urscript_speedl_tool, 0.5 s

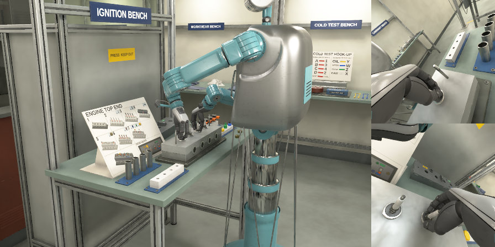R 64 465 1712, 0 100 1, -58 -1 81, 21, tips 15 28 124, 25 64 125, 6 65 125. L -21 464 1560, 0 100 -1, -55 1 83, 0, tips 22 -43 123, 23 -53 124, 6 -57 125. Base. Camera 572, 0 25 97, 100 0 0

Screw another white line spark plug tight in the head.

speedl(in_tool([0.000, 0.003, 0.000, 0.01, 0.01, -1.13]), a=5) # right
rq_move(196) # right
set_thumb([0.000, 0.000, 0.000]) # right
set_index([0.000, 0.000, 0.000]) # right
set_middle([0.000, -0.004, 0.001]) # right
speedl(in_tool([0.000, 0.000, 0.000, 0.00, 0.00, 0.00]), a=5) # left
rq_move(255) # left
set_thumb([0.000, 0.000, 0.000]) # left
set_index([0.000, 0.000, 0.000]) # left
set_middle([0.000, 0.000, 0.000]) # left
set_base([0.000, 0.000, 0.000])
